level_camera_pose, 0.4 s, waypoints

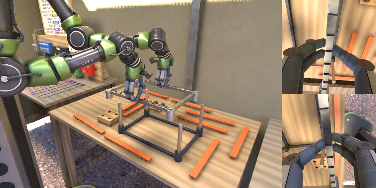R -25 310 708, 0 100 -1, -63 -1 -78, 8, tips 0 -13 144, 12 11 146, -12 11 146. L 113 314 881, 0 100 0, 62 0 79, 8, tips 0 12 145, 12 -13 146, -12 -13 146. Base. Camera 557, 0 38 92, 100 1 0
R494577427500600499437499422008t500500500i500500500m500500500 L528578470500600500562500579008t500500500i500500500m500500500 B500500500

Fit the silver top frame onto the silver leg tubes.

R505580430500600500437500423000t500526485i500479490m500478490 L540581473500600501563500578000t500475486i500522489m500523489
